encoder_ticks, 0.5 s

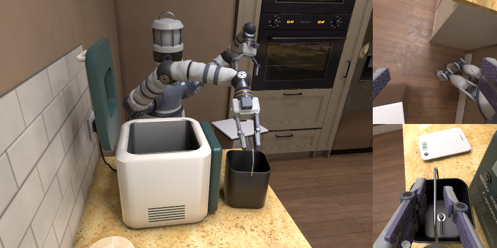R joints 149 7 27 57 -74 -71 89, 608 -309 200, 49 -61 -62, -82 -56 -11, 26. L joints -19 117 -101 93 134 105 12, 315 272 254, 19 -39 -90, -56 -80 23, 120. Torso joints 426. Camera 857 -973 578, -54 73 -42, 80 60 1
3738,2128,2356,2700,1201,1245,3063,26,1833,3375,898,3107,3569,3243,2179,120,426

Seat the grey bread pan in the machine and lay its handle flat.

3739,2129,2356,2701,1201,1247,3064,0,1833,3375,898,3107,3569,3244,2179,120,426
